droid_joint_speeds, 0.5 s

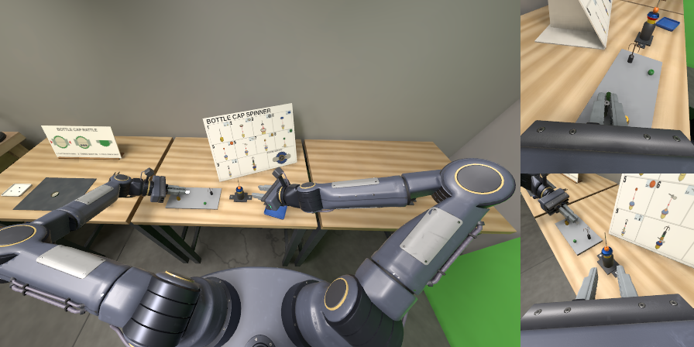R joints 34 46 62 132 49 -22 71, 419 19 134, 45 68 -57, 83 -55 0, 31. L joints 73 59 53 79 -6 62 74, 488 369 27, 30 -78 -55, -93 -36 0, 8. Torso joints 536. Base. Camera 50 3 685, 64 2 -77, 3 -100 0

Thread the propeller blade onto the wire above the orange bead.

[0.00, 0.00, 0.00, 0.00, 0.00, 0.00, 0.00, 0.72, -0.03, -0.35, 0.18, 0.33, 0.14, -0.07, 0.24, 0.94, -0.001, 0.000, 0.000, 0.000]
